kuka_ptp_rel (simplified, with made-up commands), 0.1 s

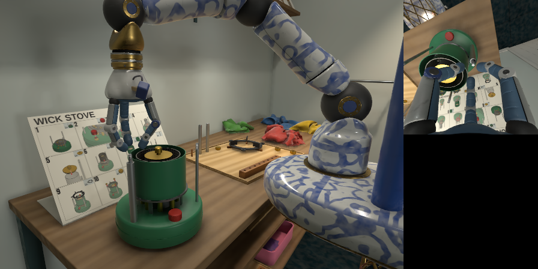R joints -20 42 54 80 -35 75 36, 378 417 244, 1 1 -100, 77 64 1, 27, tips 0 -22 146, 19 11 146, -18 11 146. Torso joints 574. Base. Camera -51 717 394, 60 -76 -25, -78 -63 1

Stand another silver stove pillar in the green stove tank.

PTP_REL {A1 3.45, A2 -1.67, A3 0.50, A4 2.55, A5 0.90, A6 -0.98, A7 -1.96}
GRIP(29.4)
